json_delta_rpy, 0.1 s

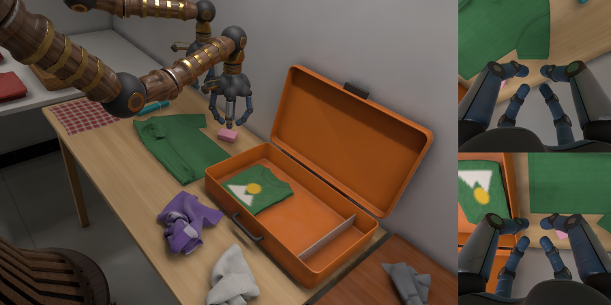R 791 -136 180, 0 -8 -100, 70 71 -6, 36, tips 0 -27 179, 28 0 178, 0 28 179, -27 0 179. L 861 146 182, 0 0 -100, -26 97 0, 36, tips 0 28 179, 28 0 179, 0 -27 179, -27 0 179. Base. Camera 101 -931 850, 52 59 -61, 79 -61 8

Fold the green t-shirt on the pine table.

{"right": {"position": {"x": 0.0, "y": 0.0, "z": -5.0}}, "left": {"position": {"x": 0.0, "y": -0.7, "z": -5.4}}}
